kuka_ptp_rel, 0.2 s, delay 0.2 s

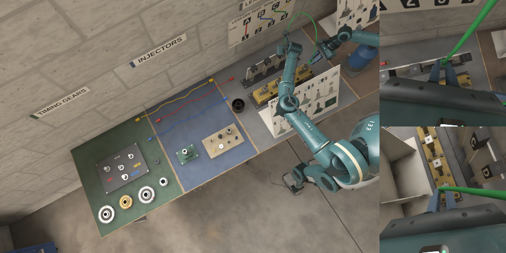R joints 76 34 -83 74 102 -64 -48, 570 -100 186, 8 51 -86, 99 -15 0, 14. L joints 87 9 -93 52 77 -54 24, 695 17 236, 51 -23 -83, -41 -91 1, 14. Torso joints 497. Base. Camera 126 690 1535, 31 -1 -95, -45 -88 -14

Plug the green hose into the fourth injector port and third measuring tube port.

R: PTP_REL {A1 -0.12, A2 -0.28, A3 -0.02, A4 -0.18, A5 -0.14, A6 0.13, A7 0.08}
R: GRIP(0.0)
L: PTP_REL {A1 -0.12, A2 -0.32, A3 0.08, A4 -0.57, A5 0.06, A6 0.09, A7 -0.30}
L: GRIP(0.0)
